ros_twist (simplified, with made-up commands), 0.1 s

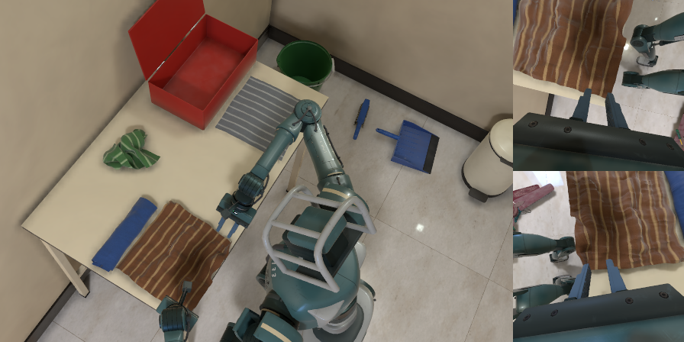R 331 -40 80, 12 46 -88, 99 3 15, 29. L 316 236 67, 17 -34 -92, -98 0 -18, 27. Base. Camera 8 557 1758, 18 -44 -88, -86 -50 7

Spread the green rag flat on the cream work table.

right_twist: {linear: {x: 0.189, y: -0.009, z: 0.043}, angular: {x: -0.25, y: 0.22, z: 0.01}}
right_gripper: {position: 0.029}
left_twist: {linear: {x: 0.051, y: -0.026, z: 0.072}, angular: {x: -0.21, y: 0.01, z: 0.01}}
left_gripper: {position: 0.027}
cmd_vel: {linear: {x: 0.000, y: 0.000}, angular: {z: 0.00}}
